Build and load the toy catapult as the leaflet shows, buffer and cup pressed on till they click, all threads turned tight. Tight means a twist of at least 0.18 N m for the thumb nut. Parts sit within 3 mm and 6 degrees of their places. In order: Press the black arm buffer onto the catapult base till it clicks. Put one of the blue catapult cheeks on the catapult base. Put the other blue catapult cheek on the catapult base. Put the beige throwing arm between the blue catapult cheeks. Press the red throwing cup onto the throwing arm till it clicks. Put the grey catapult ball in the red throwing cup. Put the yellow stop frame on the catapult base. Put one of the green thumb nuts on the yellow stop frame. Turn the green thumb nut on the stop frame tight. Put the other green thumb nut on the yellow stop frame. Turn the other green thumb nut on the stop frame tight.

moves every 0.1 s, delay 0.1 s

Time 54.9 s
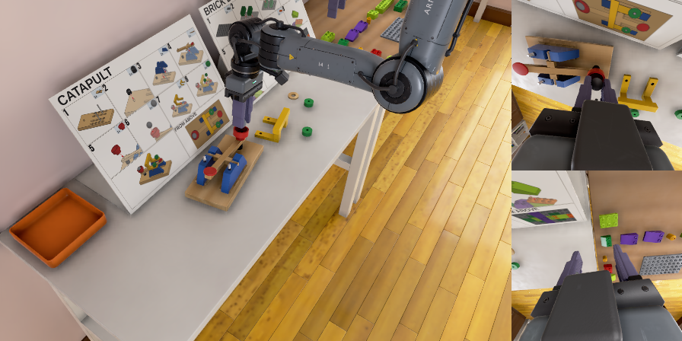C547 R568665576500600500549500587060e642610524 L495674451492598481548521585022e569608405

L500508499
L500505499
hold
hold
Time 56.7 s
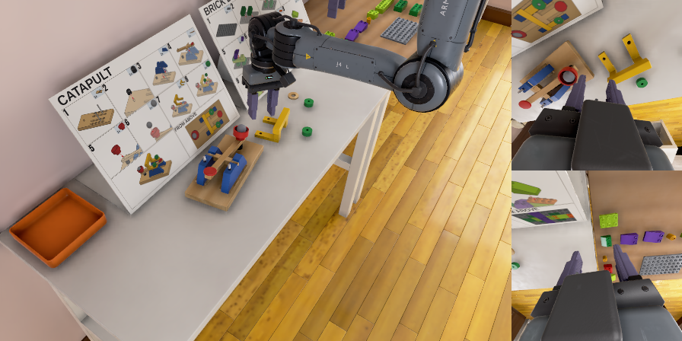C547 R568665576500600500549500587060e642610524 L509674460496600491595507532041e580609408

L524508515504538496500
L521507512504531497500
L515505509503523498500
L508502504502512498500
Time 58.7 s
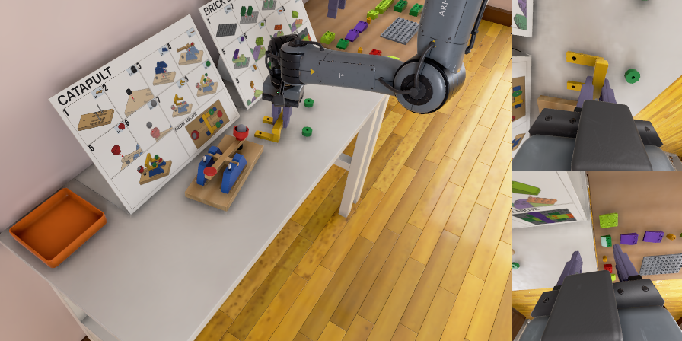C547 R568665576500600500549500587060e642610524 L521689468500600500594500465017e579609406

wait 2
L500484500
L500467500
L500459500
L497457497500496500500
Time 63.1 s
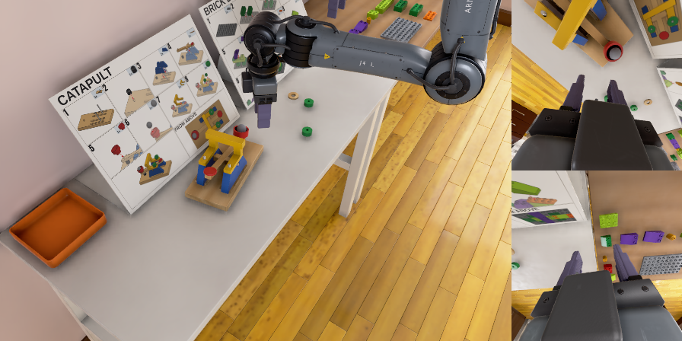C547 R568665576500600500549500587060e642610524 L510666447500600499482501598045e592609412

L541522527500471500500
L539525526500472500500
L538527525501473500500
L535526522501476500500
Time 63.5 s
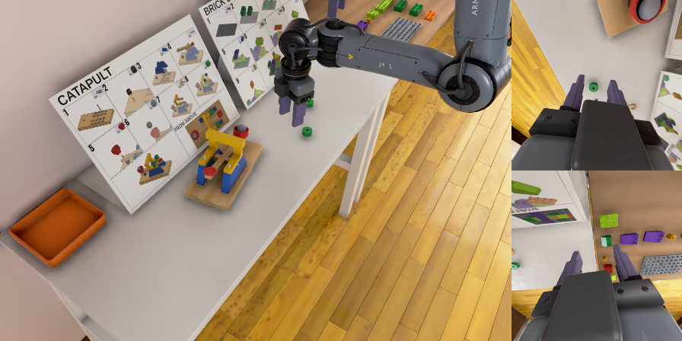C547 R568665576500600500549500587060e642610524 L528677459500600500442500581045e597606404

L529521519500481499500
L518514512500487500500
L507506505
hold
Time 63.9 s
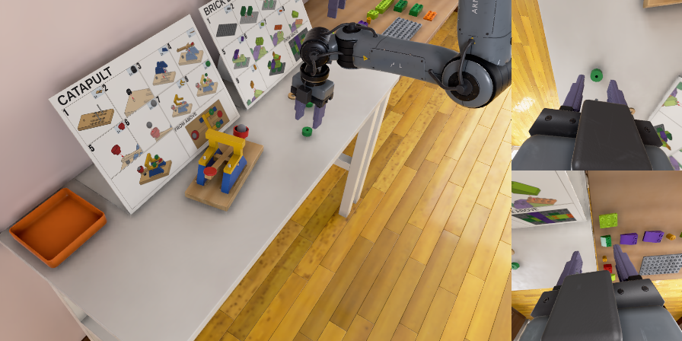C547 R568665576500600500549500587060e642610524 L539685466500600500423500563045e600606407

hold
hold
hold
L499510501
L499521501
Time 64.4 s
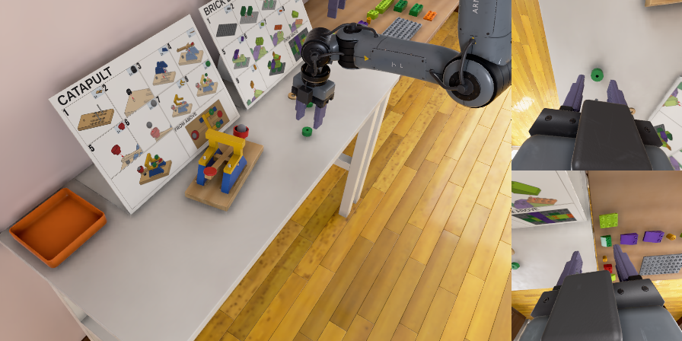C547 R568665576500600500549500587060e642610524 L539685466500600500423500564045e600606407

L500523501
L500519501500500500460
L500510500500500500460
L499503500500500500460
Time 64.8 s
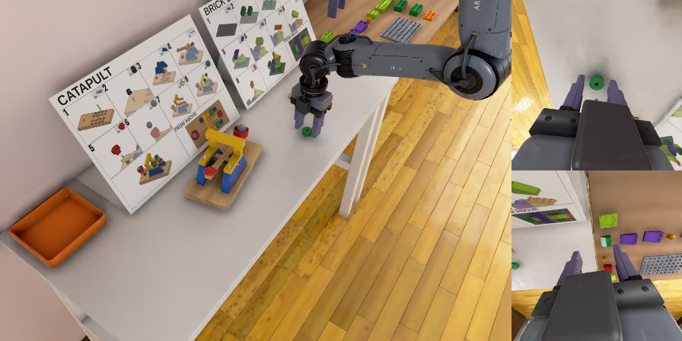C547 R568665576500600500549500587060e642610524 L539694466500600500423500564045e602606413

hold
L500499500500500500460
L500499500500500500471
hold
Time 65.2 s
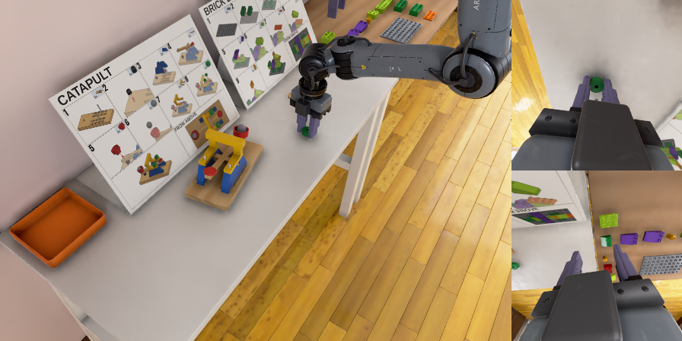C547 R568665576500600500549500587060e642610524 L539695466500600500423500564025e602606414

hold
L500500500
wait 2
L497485498500496500500
L491470494500490500500
L481467487500479500500
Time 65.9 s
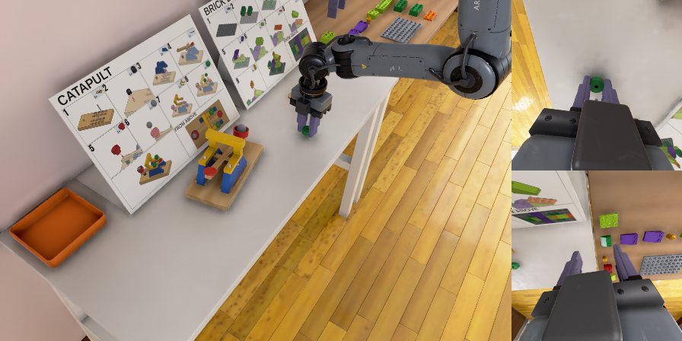C547 R568665576500600500549500587060e642610524 L539694466500600500422500563025e602606413

L471469481500467500500
L466470478500462499500
L464470477499461499500
L463472476499460500500
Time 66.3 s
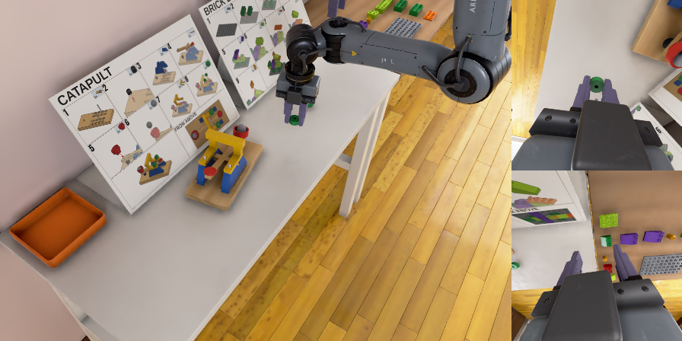C547 R568665576500600500549500587060e642610524 L527677458500600501402500521025e598607411

L463474476499459500500
L464478477500459500500e466502489
L463482476500459500500e468500492
L463486475499458500500e467499496
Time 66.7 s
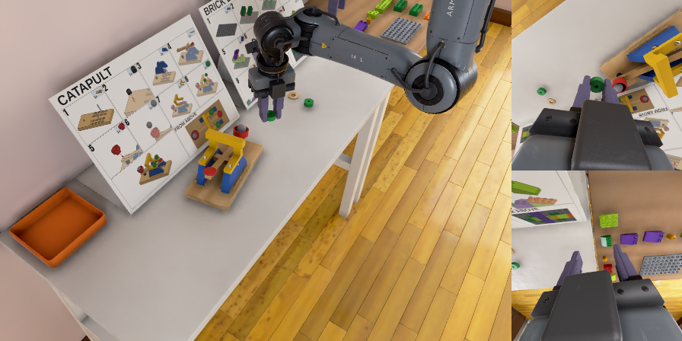C547 R568665576500600500549500587060e642610524 L510666447500600500409500459025e582609406

L462490475499458500500e467498499
L462494476500458500500e473500506
L463497476500458500500e475500510
L463500476500458500500e475499513
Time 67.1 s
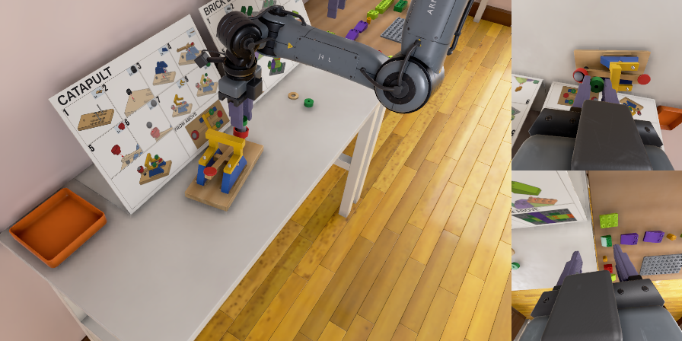C547 R568665576500600500549500587060e642610524 L496661438500600500446500416025e569609406

L463502476499460500500e475498516
L468507480499465500500e476497520
L475513484499472501500e479496527
L486521491499484501500e489498533
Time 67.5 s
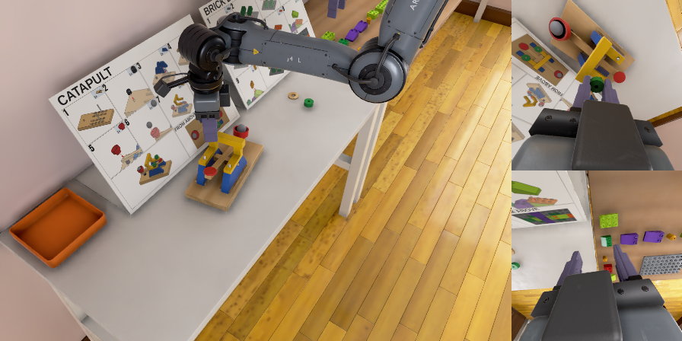C547 R568665576500600500549500587060e642610524 L478662426501600500512500401025e557608413

L496525497499495500500
L501517500
hold
hold
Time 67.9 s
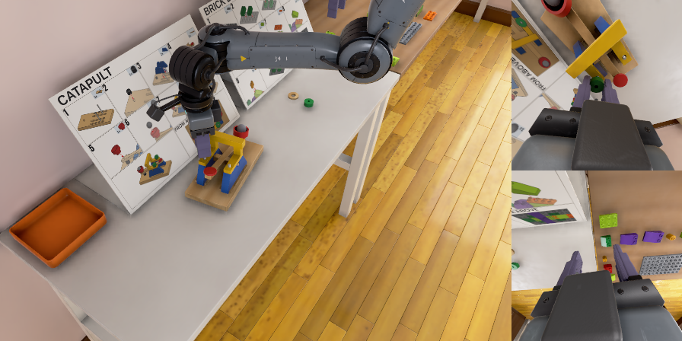C547 R568665576500600500549500587060e642610524 L474671424501600500527500404025e554607426

hold
L501500500501500500500
L500502500
L499505500
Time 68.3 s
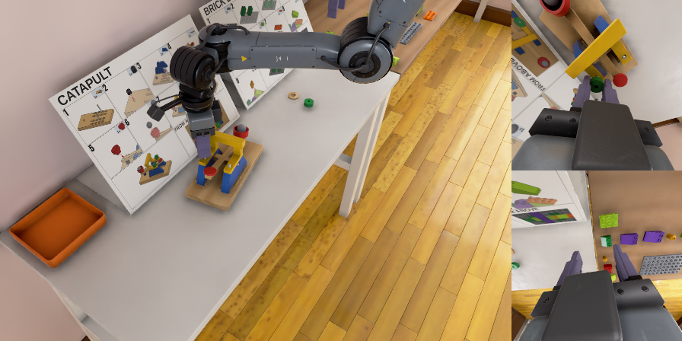C547 R568665576500600500549500587060e642610524 L474671423500600500527500404025e554607426

L499507500
L500507500
L501505499
hold
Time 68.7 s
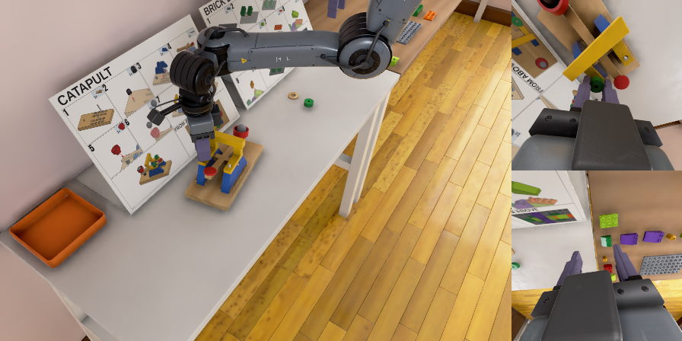C547 R568665576500600500549500587060e642610524 L474674423500600500527500404025e554607429

L500501500
hold
hold
L500501500500524500500
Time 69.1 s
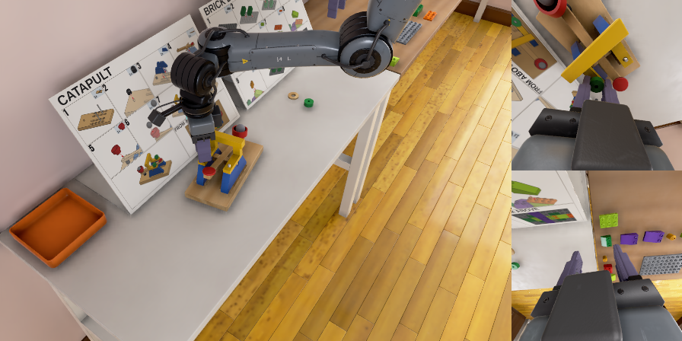C547 R568665576500600500549500587060e642610524 L474674423500600500527500404025e555607430

L499502500500547500500
L500502500500555501500
L500502501500556501500
L500502501500556501500
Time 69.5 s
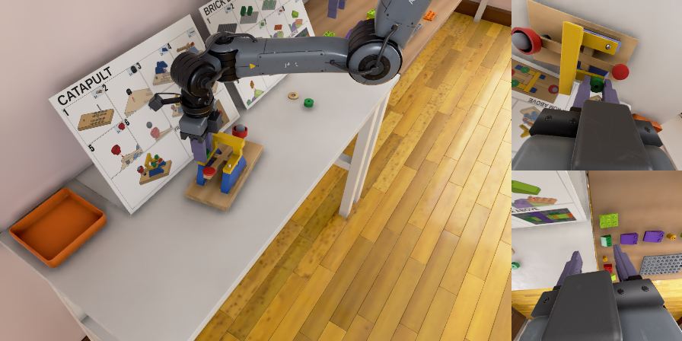C547 R568665576500600500549500587060e642610524 L474674423500600500461500408025e558608426

L500502501500556500500
L500502501500556500500
L500502501500556500500
L500502501500556501500
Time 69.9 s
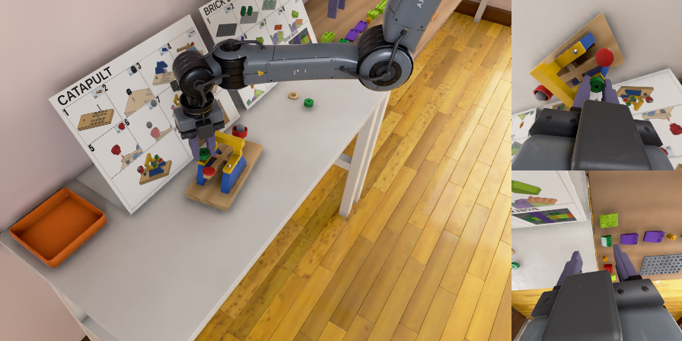C547 R568665576500600500549500587060e642610524 L474674423500600500405500469025e562609422

L501502501500556500500
L501502501500556500500
L501502501500556500500
L501502501500556500500
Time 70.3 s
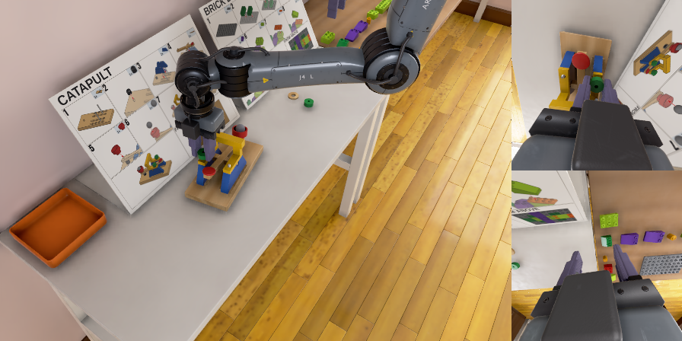C547 R568665576500600500549500587060e642610524 L474674423500600500409500542025e565609421

L501502501500556500500
L501502501500556500500
L501502500500556500500
L501502500500556500500e490498492
